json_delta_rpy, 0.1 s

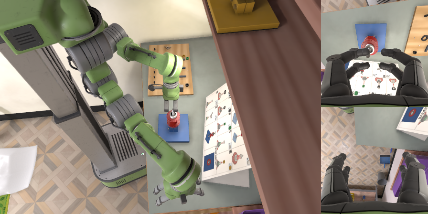R 191 -623 262, 0 0 -100, 98 -18 0, 126, tips 18 -74 147, 18 74 147, -18 74 147, -18 -74 147. L 324 -260 203, 1 -1 -100, 43 90 0, 23, tips 19 20 130, 18 -18 130, -18 -18 130, -18 19 130. Base. Camera 110 -768 1062, 16 51 -85, 92 -38 -5

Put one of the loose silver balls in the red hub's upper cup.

{"left": {"position": {"x": 2.0, "y": 26.2, "z": -6.2}, "rotation": {"roll": 0.0, "pitch": 0.0, "yaw": -7.1}, "grip": 0.13}}
